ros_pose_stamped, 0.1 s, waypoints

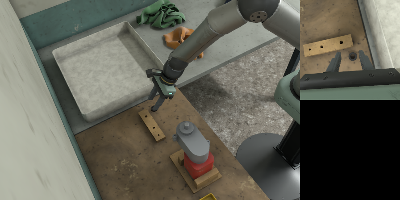R 549 -316 58, 50 -7 -86, -14 -99 0, 46. Camera 832 335 987, -23 -57 -79, -87 48 -9
pose: {position: {x: 0.5490, y: -0.3165, z: 0.0581}, orientation: {x: 0.962, y: -0.066, z: 0.263, w: 0.016}}
gripper: {position: 0.0460}

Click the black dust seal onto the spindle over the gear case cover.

pose: {position: {x: 0.5493, y: -0.3232, z: 0.0397}, orientation: {x: 0.959, y: -0.104, z: 0.263, w: 0.027}}
